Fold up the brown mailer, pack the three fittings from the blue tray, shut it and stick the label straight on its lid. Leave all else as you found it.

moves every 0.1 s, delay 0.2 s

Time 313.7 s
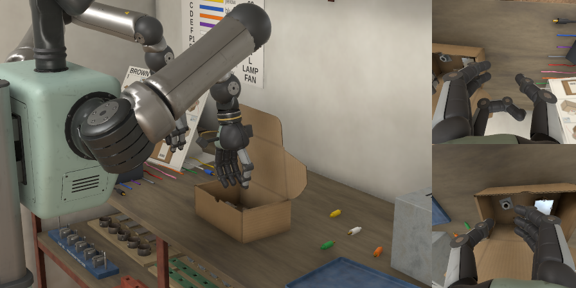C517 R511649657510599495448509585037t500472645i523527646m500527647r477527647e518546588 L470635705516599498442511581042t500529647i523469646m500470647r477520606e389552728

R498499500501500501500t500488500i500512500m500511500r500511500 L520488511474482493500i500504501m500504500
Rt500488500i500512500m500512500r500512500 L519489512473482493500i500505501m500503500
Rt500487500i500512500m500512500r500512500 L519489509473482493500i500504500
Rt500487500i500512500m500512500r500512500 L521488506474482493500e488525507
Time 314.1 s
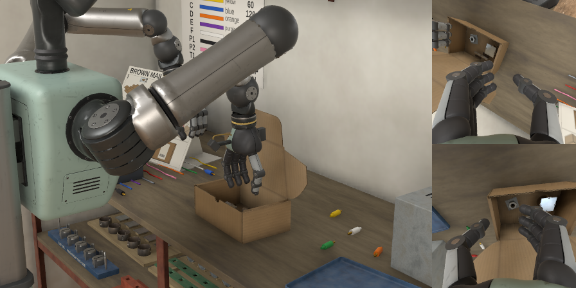C517 R513648652504600503449500586056t500462645i523537647m500536647r477536647e521546582 L480630706527592470427539556033t500525645i523473647m500475647r477478646e384559731

Rt500487500i500512500m500512500r500512500 L521488505474482493500e488524505
R501500497t500487500i500511500m500512500r500512500 L521488506474482493500
Rt500487500i500511500m500512500r500512500 L520489507474482493500
Rt500488500i500511500m500511499r500511499 L520489507474482493500
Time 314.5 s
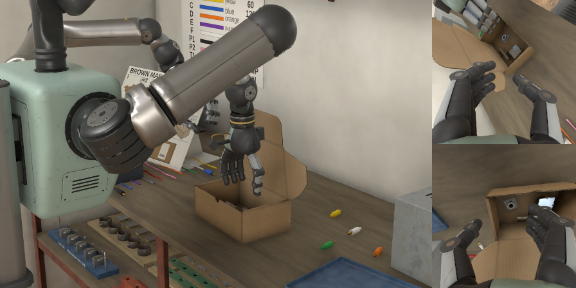C517 R513648652504600503448500586088t500447645i523553647m500553647r477553647e521546582 L490624710548568445422562509031t500525645i523477647m500477647r477477646e377573735

Rt500488499i500512499m500511499r500511499 L520489506474482493500
R500501498t500487499i500510500m500511499r500510500 L521489505474482494500
R501516498t500492500i500508500m500509500r500508500 L521495501474483496500
R502534499i500505500m500505500r500505500 L520501496476485498500
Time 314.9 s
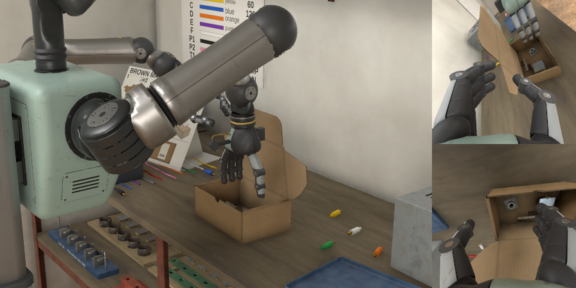C517 R513648653504600503448500586116t500433645i523567647m500567647r477567647e521546582 L500619714569540439431563464031t500525645i523477647m500477647r477477646e372586736

R503543501t500497500 L519512488480489503500
R503543501e505524515 L518520482483493507500
R502537500 L516521479488495506500
R501531499 L514520477493497504500
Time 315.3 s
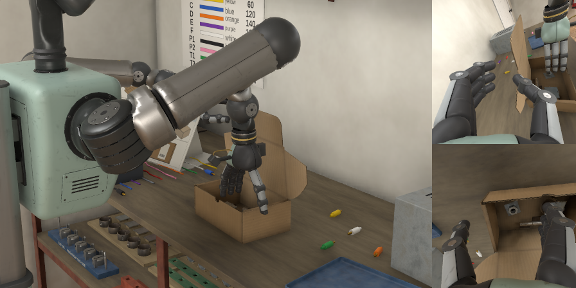C517 R514663653504600502449500586126t500425645i523574646m500574647r477574646e524556587 L508621712579522443440544433031t500525645i523477647m500477647r477477646e374594736

R501525499 L513516477
R501519499 L513513479e517506500
R500515499 L508508486501500499500e512503500
R499511499 L503502494e505501500
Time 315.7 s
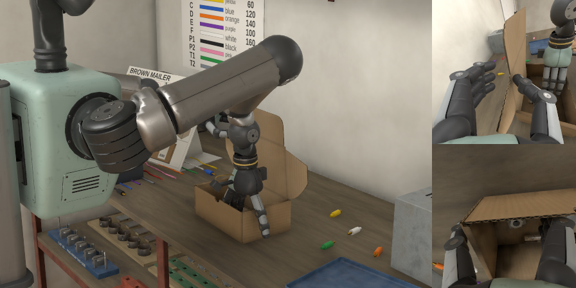C517 R515676653504600503449500586126t500424645i523574646m500574647r477574647e525563590 L515629703580521444440534427031t500525645i523477647m500477647r477477646e380599736

R498508499 Le502501500
hold
Ri500498501
hold
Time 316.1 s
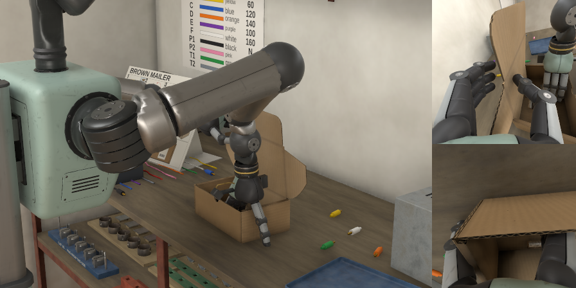C517 R515679653504600504449498586126t500424645i523575646m500575646r477574647e526565590 L516631700580520444441535428031t500525645i523477647m500477647r477477646e381599736

Rt500501501
Ri500497501
Rt500502501
Ri500497502m500499501
Ri500496502
Rt500502501
Rm500498500
Rt500503501
R499505500i500496502 L501497499504501498500
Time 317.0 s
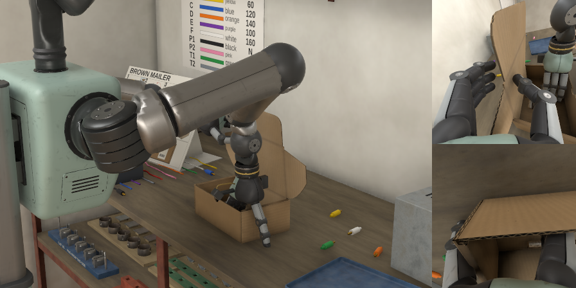C517 R515679653503600505449498586126t500423645i523575646m500574647r477574646e526565589 L516631701580520444441535428031t500525645i523477647m500477647r477477646e381599736

R499507500i500495502 L503493499510503494500
R499507500498500498500 L503491499517505489500
Rt500503501 L502493498523506485500
L501495497526507482500e504491501
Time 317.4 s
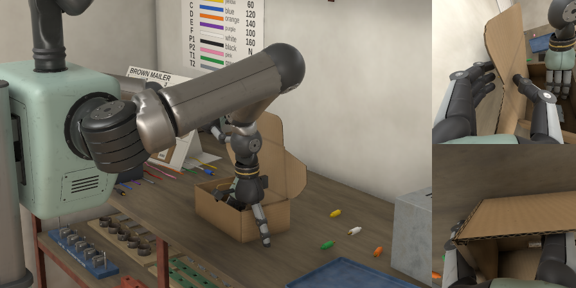C517 R515679653503600505449497586126t500424645i523575646m500574646r477574646e527565590 L517628700580521444442550436031t500525645i523477647m500477647r477477646e382597736

L501495496527507481500
R499507500i500494502 L500495496528507481500
Rm500499501 L500496496528507482500
Rt500503502 L500497496527507482500
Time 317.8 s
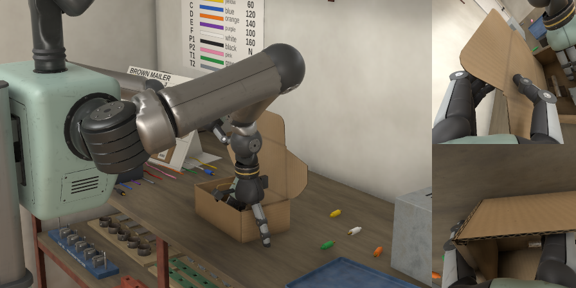C517 R515679653503600505448497586126t500424644i523575646m500574646r477574646e527566589 L517626699580521444456585469032t500526645i523476647m500477647r477477646e382594737

Ri500494503 L500498496528508481500t500496499i500502499
Rt500504502 L500500496528507481500t500497499
R499507499i500493503m500498501 L500500496529507480500t500494498i500506498m500502499r500502499e501494500
Ri500492503 L500500496529507480500t500490497i500510498m500504499r500504499e502491501
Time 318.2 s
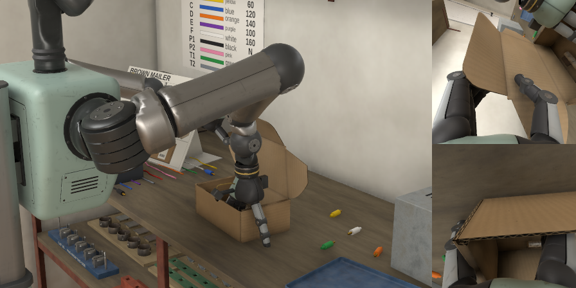C517 R515679654504600505449498586126t500424645i523576646m500575646r477574646e526566590 L516626697580521443481598509035t500528646i523470648m500477647r477477646e382592737

L500501497529507480500t500485495i500512497m500507498r500506498
Ri500491503m500497501 L499502497529507480500t500483495i500513497m500507498r500506499
L498502496529507480500t500489497m500504499
Ri500490504 L497505496529508481500t500497500i500509498m500502500
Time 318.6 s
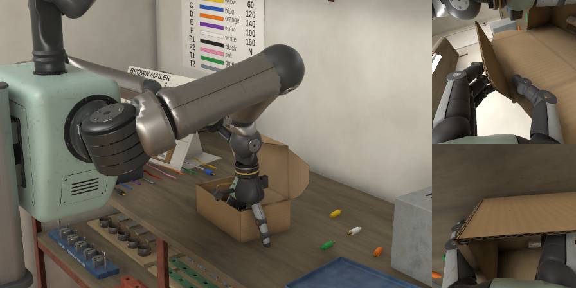C517 R515679654504600505449498586126t500424645i523576646m500575647r477574646e526566590 L516626695580521444511587548018t500518642i523474647m500482645r477482645e382590737

L497508496528508482500t500502502i500508499m500499501r500499501
L497507496528508481500t500504502i500506499m500498501r500498501e503495500
Ri500489504m500497501 L498506497529508481500t500504501i500504499m500497501r500497501
L499505498524506485500t500503501i500502500
